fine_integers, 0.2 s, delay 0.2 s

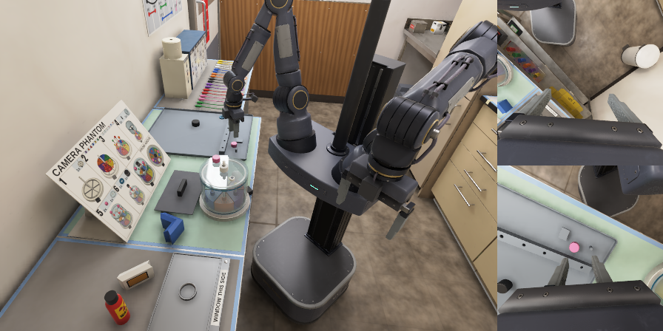R 215 -361 92, 1 1 -100, 28 96 1, 44. L 397 323 307, 0 0 -100, 0 100 0, 110. Base. Camera 854 459 758, -52 -58 -63, -76 64 4
21515,-36055,9194,4360,31072,144,4368,39676,32282,30724,-1,-31395,-6,11000,0,0,0

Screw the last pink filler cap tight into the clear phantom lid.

20262,-37267,5920,2016,31386,-19,4368,39711,32281,30711,-1,-31407,-10,11000,-5,-2,0
